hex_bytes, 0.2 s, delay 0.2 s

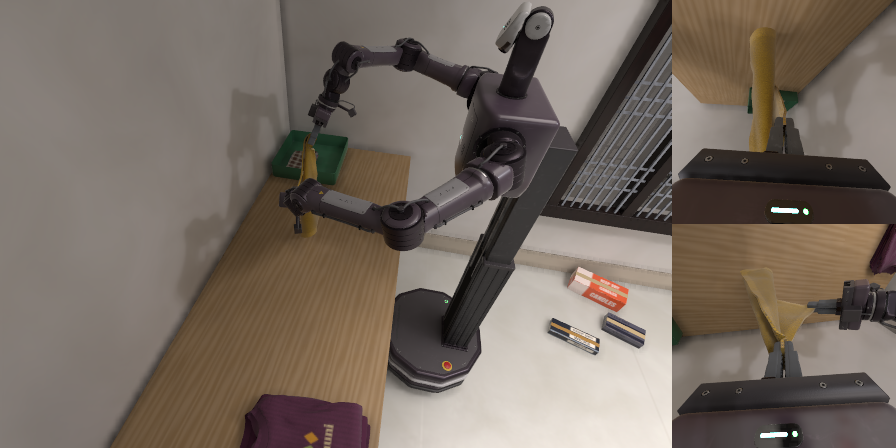R -69 634 1040, -39 90 -22, -4 -25 -97, 3. L -122 793 916, -13 62 77, -99 -12 -6, 3. Base. Camera 1145, 2 70 71, 100 -2 0

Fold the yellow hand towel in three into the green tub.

82D7667AB8457FB6A9FFF7737A47B67BC887822FEE800800800
